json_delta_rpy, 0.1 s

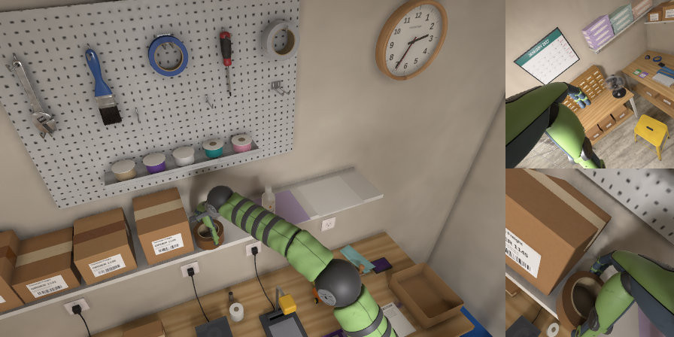R 486 -852 36, 0 0 -100, 32 -95 0, 94, tips 14 -12 144, 23 96 144, 6 98 144. L 612 234 329, 0 0 -100, -100 0 0, 118, tips 15 27 141, 23 -110 144, 6 -110 144. Camera 478 -71 876, -15 -78 -60, -98 22 -3

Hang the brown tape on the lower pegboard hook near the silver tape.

{"right": {"position": {"x": -5.6, "y": 1.5, "z": 12.1}, "rotation": {"roll": -0.5, "pitch": 0.1, "yaw": 0.3}, "grip": 0.67}}
